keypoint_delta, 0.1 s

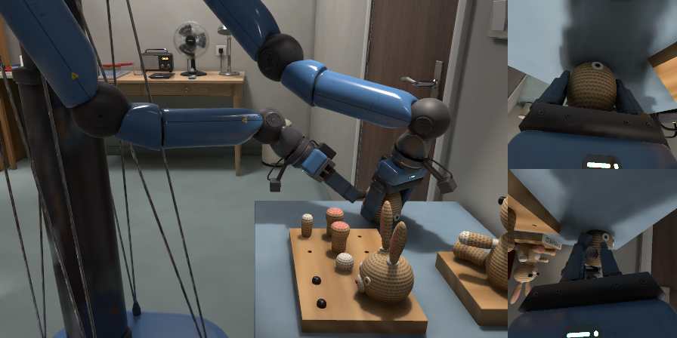R 202 345 796, 78 62 -12, -6 26 96, 30. L 275 381 797, -18 94 29, -85 0 -53, 79. Base. Camera 1188, 0 34 94, 100 0 0

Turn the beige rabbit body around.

R500500500501499496500502505 L500500500508501505491501495 B500500500
